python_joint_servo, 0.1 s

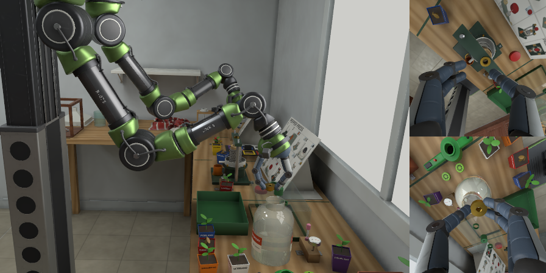R joints 0 23 96 -15 -82 -160, 648 -247 1044, 0 -1 -100, -92 39 0, 21, tips 0 -19 145, 12 18 147, -12 19 146. L joints 27 30 89 40 -103 120, 610 414 1063, 1 0 -100, 67 -74 1, 41, tips 0 30 145, 12 -28 147, -12 -28 147. Torso joints 718. Base. Camera 416 -1209 1451, 4 96 -27, 100 -3 3
right.servo_j([-0.005, 0.409, 1.683, -0.264, -1.438, -2.794])
right.gripper.move(0.021)
right.move_thumb(0.000, -0.019, 0.145)
right.move_index(0.012, 0.018, 0.147)
right.move_middle(-0.012, 0.019, 0.146)
left.servo_j([0.475, 0.522, 1.556, 0.696, -1.793, 2.090])
left.gripper.move(0.041)
left.move_thumb(0.000, 0.030, 0.145)
left.move_index(0.012, -0.028, 0.147)
left.move_middle(-0.012, -0.028, 0.147)
torso.move(0.718)
base.move(0.000, 0.000, 0.000)

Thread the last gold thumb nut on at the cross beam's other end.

right.servo_j([-0.122, 0.443, 1.660, -0.229, -1.438, -2.846])
right.gripper.move(0.006)
right.move_thumb(0.000, -0.011, 0.142)
right.move_index(0.012, 0.010, 0.145)
right.move_middle(-0.012, 0.013, 0.144)
